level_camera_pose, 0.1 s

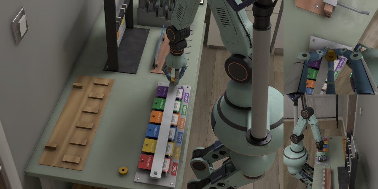R 141 1264 1445, -1 100 0, 91 1 -41, 27, tips 0 -21 146, 19 11 146, -18 11 146. Base. Camera 2121, 0 68 73, 100 0 0
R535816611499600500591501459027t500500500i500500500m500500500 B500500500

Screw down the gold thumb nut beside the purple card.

R535816611499600500577501436012t500508497i491494496m509494496
